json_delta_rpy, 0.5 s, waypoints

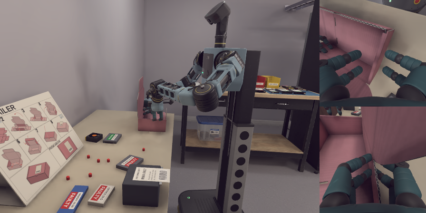R 485 -177 51, 32 87 -36, 95 -31 9, 0, tips 18 -7 129, 19 6 128, -19 5 129, -19 -7 128. L 412 62 84, 1 -46 -89, -11 88 -45, 40, tips 19 29 115, 19 -27 114, -19 -28 114, -19 28 114. Base. Camera 497 1248 464, -9 -96 -25, -100 8 3

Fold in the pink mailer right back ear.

{"right": {"position": {"x": -0.1, "y": 0.8, "z": -2.4}, "rotation": {"roll": -0.4, "pitch": 0.5, "yaw": -0.1}, "thumb": {"thumb_x": -0.2, "thumb_y": 11.4, "thumb_z": -5.0}, "index": {"index_x": 1.0, "index_y": -28.2, "index_z": -20.5}, "middle": {"middle_x": 1.0, "middle_y": -27.1, "middle_z": -20.1}, "ring": {"ring_x": 1.0, "ring_y": 30.6, "ring_z": -22.9}}, "left": {"position": {"x": -35.6, "y": -33.9, "z": 27.4}, "rotation": {"roll": 12.4, "pitch": 2.3, "yaw": 38.9}, "grip": 0.50, "thumb": {"thumb_x": 0.0, "thumb_y": 7.0, "thumb_z": 4.0}, "index": {"index_x": 0.0, "index_y": -9.3, "index_z": 4.6}, "middle": {"middle_x": 0.0, "middle_y": -8.4, "middle_z": 4.1}, "ring": {"ring_x": 0.0, "ring_y": 8.4, "ring_z": 5.0}}, "base": {"forward": -0.9, "left": 0.6, "turn_left": 0.0}}
